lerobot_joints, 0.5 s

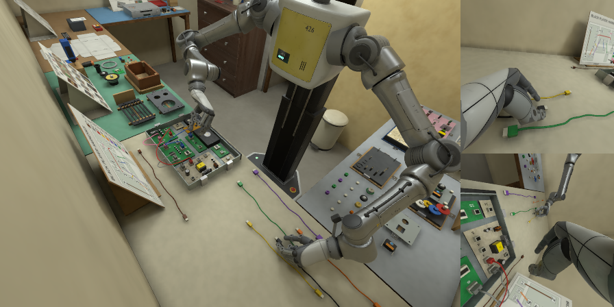R joints 41 50 -59 128 44 -44 -36, 573 -49 198, 65 17 -74, -26 97 -1, 15, tips 15 29 134, 16 73 136, 7 47 80, -11 43 71. L joints 7 65 -26 86 121 -34 -13, 543 441 23, 0 -71 -71, -100 -1 0, 11, tips 15 -31 135, 17 -70 136, 6 -47 80, -11 -44 71. Torso joints 819. Base. Camera 896 491 760, -47 -48 -74, -77 63 7
{"right_j1.pos": 41.2, "right_j2.pos": 50.2, "right_j3.pos": -58.7, "right_j4.pos": 127.6, "right_j5.pos": 44.3, "right_j6.pos": -44.1, "right_j7.pos": -36.1, "right_grip.pos": 14, "right_thumb_x.pos": 15.0, "right_thumb_y.pos": 28.7, "right_thumb_z.pos": 134.1, "right_index_x.pos": 16.4, "right_index_y.pos": 73.2, "right_index_z.pos": 135.8, "right_middle_x.pos": 6.7, "right_middle_y.pos": 46.5, "right_middle_z.pos": 79.6, "right_ring_x.pos": -10.6, "right_ring_y.pos": 43.3, "right_ring_z.pos": 71.2, "left_j1.pos": 7.1, "left_j2.pos": 64.8, "left_j3.pos": -26.3, "left_j4.pos": 85.6, "left_j5.pos": 121.2, "left_j6.pos": -33.5, "left_j7.pos": -12.6, "left_grip.pos": 11, "left_thumb_x.pos": 15.3, "left_thumb_y.pos": -30.8, "left_thumb_z.pos": 134.5, "left_index_x.pos": 16.5, "left_index_y.pos": -70.1, "left_index_z.pos": 135.9, "left_middle_x.pos": 6.4, "left_middle_y.pos": -46.6, "left_middle_z.pos": 80.0, "left_ring_x.pos": -10.8, "left_ring_y.pos": -43.8, "left_ring_z.pos": 70.8, "t1.pos": 818.7, "forward.pos": 0.0, "left.pos": 0.0, "turn_left.pos": 0.0}

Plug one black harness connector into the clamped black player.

{"right_j1.pos": 41.2, "right_j2.pos": 50.2, "right_j3.pos": -58.7, "right_j4.pos": 127.6, "right_j5.pos": 44.4, "right_j6.pos": -44.1, "right_j7.pos": -36.1, "right_grip.pos": 15, "right_thumb_x.pos": 15.2, "right_thumb_y.pos": 28.1, "right_thumb_z.pos": 134.8, "right_index_x.pos": 16.3, "right_index_y.pos": 73.0, "right_index_z.pos": 135.8, "right_middle_x.pos": 6.6, "right_middle_y.pos": 46.7, "right_middle_z.pos": 79.6, "right_ring_x.pos": -10.6, "right_ring_y.pos": 43.2, "right_ring_z.pos": 71.1, "left_j1.pos": 7.8, "left_j2.pos": 62.7, "left_j3.pos": -26.9, "left_j4.pos": 83.7, "left_j5.pos": 120.0, "left_j6.pos": -34.0, "left_j7.pos": -13.8, "left_grip.pos": 11, "left_thumb_x.pos": 15.1, "left_thumb_y.pos": -30.5, "left_thumb_z.pos": 134.5, "left_index_x.pos": 16.3, "left_index_y.pos": -69.7, "left_index_z.pos": 135.8, "left_middle_x.pos": 6.2, "left_middle_y.pos": -46.7, "left_middle_z.pos": 80.2, "left_ring_x.pos": -10.8, "left_ring_y.pos": -44.1, "left_ring_z.pos": 70.4, "t1.pos": 818.7, "forward.pos": 0.0, "left.pos": 0.0, "turn_left.pos": 0.0}
